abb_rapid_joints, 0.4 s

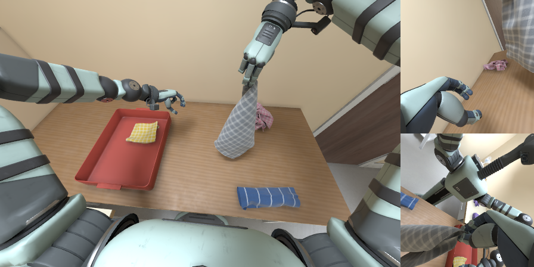R joints 142 19 46 67 -7 -104 -113, 447 -89 429, 9 15 -98, -89 46 -1, 0, tips 13 36 105, 22 40 105, 6 40 105, -8 36 47. L joints 146 27 7 109 -20 -11 -34, 534 135 228, 0 -38 -93, -84 51 -21, 32, tips 13 -17 105, 20 -62 105, 5 -62 105, -8 -34 56. Torso joints 716. Base. Head 5 55. Camera 126 7 638, 57 5 -82, 9 -100 0
T_ROB_R: MoveAbsJ [142.0,18.6,45.9,67.3,-6.5,-104.3,-113.1], vmax, fine, tool0;
T_ROB_R: g_MoveTo 0.0;
T_ROB_R: Set_thumb [13.2,35.9,104.9];
T_ROB_R: Set_index [22.4,40.2,105.0];
T_ROB_R: Set_middle [6.3,40.0,104.7];
T_ROB_R: Set_ring [-8.3,35.9,46.8];
T_ROB_L: MoveAbsJ [145.7,27.1,7.5,108.6,-20.0,-10.9,-34.1], vmax, fine, tool0;
T_ROB_L: g_MoveTo 32.2;
T_ROB_L: Set_thumb [12.5,-16.9,104.5];
T_ROB_L: Set_index [20.0,-61.7,105.4];
T_ROB_L: Set_middle [5.3,-61.6,105.3];
T_ROB_L: Set_ring [-8.4,-33.6,55.6];
Set_torso [715.6];
Set_base [0.0,0.0,0.0];
Set_head [5.0,55.0];

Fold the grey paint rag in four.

T_ROB_R: MoveAbsJ [143.1,18.6,47.8,70.9,-5.7,-101.5,-111.6], vmax, fine, tool0;
T_ROB_R: Set_thumb [14.8,57.8,94.7];
T_ROB_R: Set_index [15.7,29.8,100.2];
T_ROB_R: Set_middle [3.9,32.1,100.3];
T_ROB_R: Set_ring [-8.3,35.5,47.4];
T_ROB_L: MoveAbsJ [140.4,24.4,9.5,98.0,-26.0,-24.7,-43.3], vmax, fine, tool0;
T_ROB_L: g_MoveTo 32.4;
T_ROB_L: Set_thumb [12.6,-16.6,104.6];
T_ROB_L: Set_index [20.0,-61.0,105.4];
T_ROB_L: Set_middle [5.4,-61.5,105.4];
T_ROB_L: Set_ring [-7.7,-33.6,55.6];
